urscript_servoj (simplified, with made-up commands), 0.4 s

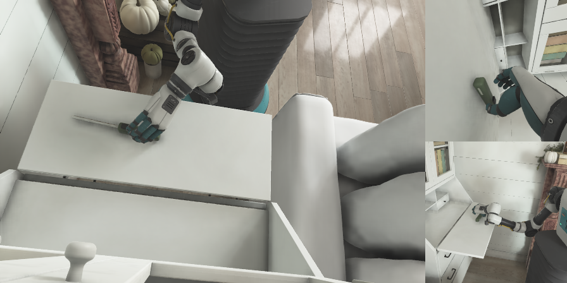R joints 16 21 109 -31 -80 8, 479 -472 837, -6 -68 -73, 92 -32 22, 55, tips 15 12 124, 21 83 126, 4 81 125, -12 81 122, -28 83 109. Torso joints 230. Camera 797 -451 1535, -33 21 -92, 21 97 15
servoj([0.2853, 0.3686, 1.9099, -0.5365, -1.4044, 0.1341])
rq_move(110)
set_thumb([0.015, 0.012, 0.124])
set_index([0.021, 0.083, 0.126])
set_middle([0.004, 0.081, 0.125])
set_ring([-0.012, 0.081, 0.122])
set_little([-0.028, 0.083, 0.109])
set_torso([0.230])

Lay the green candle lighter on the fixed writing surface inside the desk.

servoj([0.2615, 0.3638, 1.8372, -0.5699, -1.3244, 0.1821])
rq_move(144)
set_thumb([0.015, 0.018, 0.124])
set_index([0.021, 0.075, 0.126])
set_middle([0.004, 0.073, 0.125])
set_ring([-0.012, 0.073, 0.122])
set_little([-0.028, 0.076, 0.109])
